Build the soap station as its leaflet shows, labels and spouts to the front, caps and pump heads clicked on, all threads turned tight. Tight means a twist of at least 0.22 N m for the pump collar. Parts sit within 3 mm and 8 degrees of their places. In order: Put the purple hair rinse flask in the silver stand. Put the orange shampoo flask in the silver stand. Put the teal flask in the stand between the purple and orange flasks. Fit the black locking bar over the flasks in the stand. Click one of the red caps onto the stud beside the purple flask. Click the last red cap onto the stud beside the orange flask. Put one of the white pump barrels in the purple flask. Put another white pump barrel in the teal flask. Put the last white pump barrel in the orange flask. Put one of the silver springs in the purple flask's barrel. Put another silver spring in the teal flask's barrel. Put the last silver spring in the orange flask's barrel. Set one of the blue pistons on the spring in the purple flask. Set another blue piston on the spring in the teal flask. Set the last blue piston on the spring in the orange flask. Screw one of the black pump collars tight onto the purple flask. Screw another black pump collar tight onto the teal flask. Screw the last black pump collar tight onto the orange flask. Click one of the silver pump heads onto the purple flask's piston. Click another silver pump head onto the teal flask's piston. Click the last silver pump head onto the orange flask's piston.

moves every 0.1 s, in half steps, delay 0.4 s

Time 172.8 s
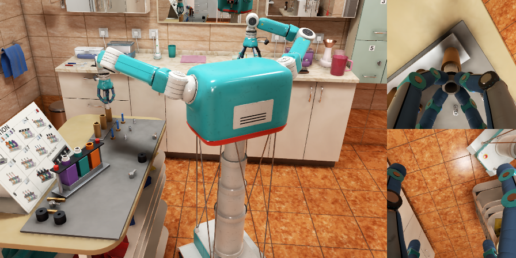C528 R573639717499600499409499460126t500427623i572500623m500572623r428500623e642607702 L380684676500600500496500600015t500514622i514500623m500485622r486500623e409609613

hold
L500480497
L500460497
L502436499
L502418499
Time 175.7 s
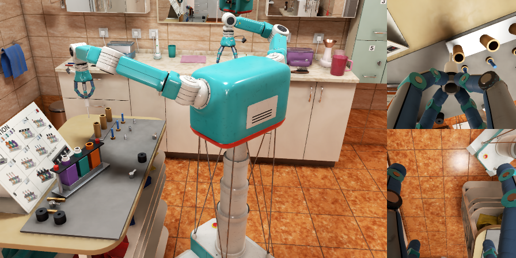C528 R543639722500600499423499437126t500427623i572500623m500572623r428500623e613607725 L368656630500600500470500595014t500513622i514500622m500485622r486500623e416599575

hold
L503480495 B500500500
L504464486
L512464451
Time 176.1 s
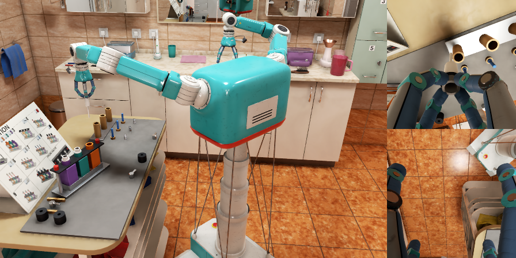C528 R543639722499600499423499437126t500427623i572500623m500572623r428500623e614607725 L368656630500600500470500595014t500513622i514500622m500485622r486500623e416599576

L524474416
L528476386
L532476378
L534476377
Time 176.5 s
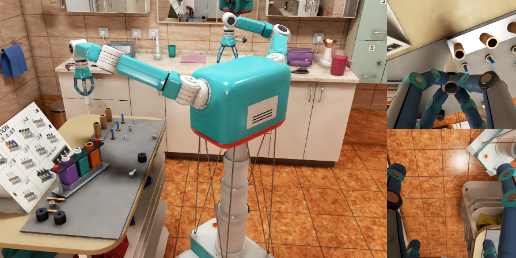C528 R544639722499600499423499437126t500427623i572500623m500572623r428500623e614607725 L369652628500600500470500595014t500513622i514500622m500485622r486500623e416597574

L532476378
L531476377499502498500
L534478377
L534478377
